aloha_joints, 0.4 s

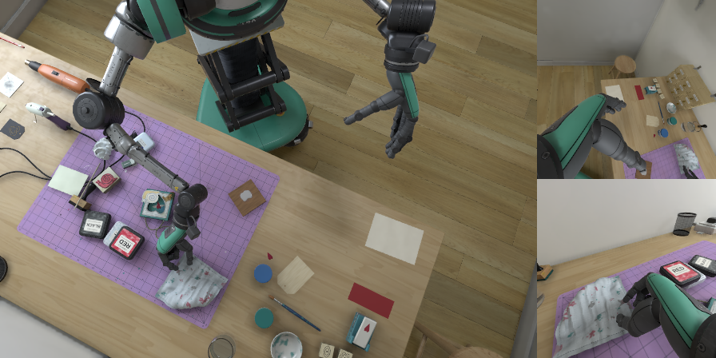R joints 54 54 -54 92 12 -82 143, 632 -412 30, 62 -3 -78, -5 -100 0, 13, tips 15 26 124, 15 66 126, 6 44 75, -10 40 66, -22 39 60. L joints 86 27 -31 99 55 -107 109, 589 91 389, 22 -74 -64, -69 -58 43, 96, tips 15 12 123, 21 -106 124, 4 -106 125, -13 -107 122, -28 -104 102. Torso joints 181. Camera 761 -201 1046, -25 10 -96, 39 92 0
[1.500, 0.473, -0.540, 1.734, 0.963, -1.871, 1.908, 1.00, 0.015, 0.012, 0.123, 0.021, -0.106, 0.124, 0.004, -0.106, 0.125, -0.013, -0.107, 0.122, -0.028, -0.104, 0.102, 0.936, 0.943, -0.940, 1.610, 0.213, -1.435, 2.489, 0.14, 0.015, 0.026, 0.124, 0.015, 0.066, 0.126, 0.006, 0.044, 0.075, -0.010, 0.040, 0.066, -0.022, 0.039, 0.060, 0.181]

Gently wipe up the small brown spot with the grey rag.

[1.499, 0.474, -0.540, 1.735, 0.963, -1.871, 1.908, 1.00, 0.015, 0.012, 0.123, 0.021, -0.106, 0.124, 0.004, -0.106, 0.125, -0.013, -0.107, 0.122, -0.028, -0.104, 0.102, 0.927, 1.061, -0.914, 1.625, 0.307, -1.123, 2.272, 0.33, 0.015, 0.014, 0.124, 0.015, 0.079, 0.126, 0.006, 0.043, 0.075, -0.010, 0.040, 0.066, -0.021, 0.039, 0.059, 0.181]
